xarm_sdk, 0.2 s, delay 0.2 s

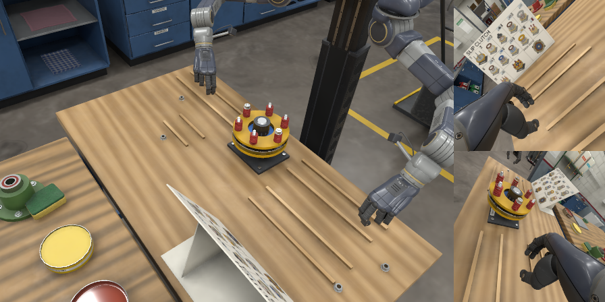R 451 -212 125, 0 1 -100, 65 76 1, 31, tips 15 24 124, 24 70 125, 6 70 125, -10 40 66, -22 39 59. L 545 479 114, 0 0 -100, -95 32 0, 32, tips 15 -23 124, 23 -70 125, 7 -70 126, -10 -40 66, -21 -39 60. Base. Camera 1248 575 896, -54 -47 -70, -68 73 4
right.set_servo_cartesian([451.3, -212.5, 125.4, 179.7, -0.4, 139.8])
right.set_gripper_position(273)
right.move_thumb(15.1, 24.3, 124.1)
right.move_index(23.5, 70.2, 125.1)
right.move_middle(6.4, 70.2, 125.4)
right.move_ring(-10.0, 40.1, 65.8)
right.move_little(-21.5, 39.0, 59.4)
left.set_servo_cartesian([544.8, 478.8, 114.4, 179.8, -0.1, -108.8])
left.set_gripper_position(281)
left.move_thumb(15.0, -23.2, 124.1)
left.move_index(23.4, -69.7, 125.2)
left.move_middle(6.5, -70.2, 125.6)
left.move_ring(-9.6, -40.5, 66.1)
left.move_little(-21.4, -39.0, 59.6)
base.move(0.0, 0.0, 0.0)

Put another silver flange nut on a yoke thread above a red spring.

right.set_servo_cartesian([456.3, -301.9, 79.1, 179.8, 0.0, 140.8])
right.set_gripper_position(283)
right.move_thumb(15.2, 23.4, 123.9)
right.move_index(23.5, 70.6, 125.2)
right.move_middle(6.3, 70.7, 125.2)
right.move_ring(-10.1, 40.5, 65.9)
right.move_little(-21.2, 39.1, 59.8)
left.set_servo_cartesian([563.9, 532.2, 75.2, 179.9, -0.1, -93.6])
left.move_thumb(15.2, -22.9, 124.2)
left.move_index(23.4, -69.4, 124.8)
left.move_middle(6.5, -69.6, 124.9)
left.move_ring(-9.6, -40.5, 66.3)
left.move_little(-20.9, -39.1, 59.8)
base.move(0.0, -0.1, 0.0)
